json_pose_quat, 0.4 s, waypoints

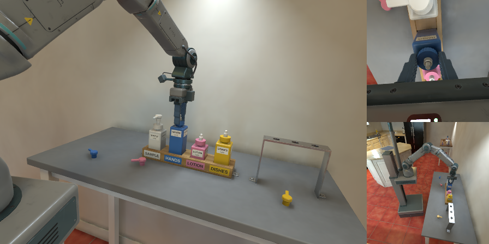R 604 -271 167, 0 1 -100, 96 -30 0, 37. Base. Camera -173 -339 367, 96 7 -26, 9 -99 8
{"arm": {"position": [0.604, -0.271, 0.167], "rotation": [0.002, -0.805, -0.593, -0.003], "gripper": 0.037}, "base": [0.000, 0.000, 0.000]}

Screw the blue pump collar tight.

{"arm": {"position": [0.603, -0.271, 0.166], "rotation": [0.003, -0.980, -0.200, 0.006], "gripper": 0.029}}
